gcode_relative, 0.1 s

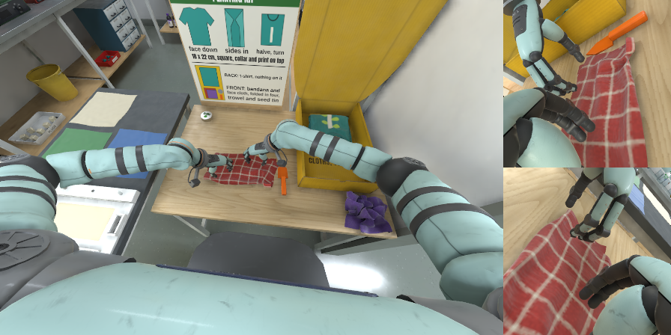R 460 39 838, -1 0 -100, 14 99 -1, 44, tips 13 11 105, 18 68 105, 4 68 105. L 399 161 841, 0 0 -100, -61 79 0, 44, tips 13 -11 104, 18 -68 105, 3 -68 106. Base. Head 7 55. Camera 100 10 1411, 50 7 -86, 12 -99 -1

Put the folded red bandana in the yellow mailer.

T1 G91 G1 X4.2 Y5.4 Z-1.2 A0.0 B0.0 C-0.3 S44.7
T2 G91 G1 X0.2 Y-6.3 Z-1.2 A0.0 B0.0 C-3.1 S44.1
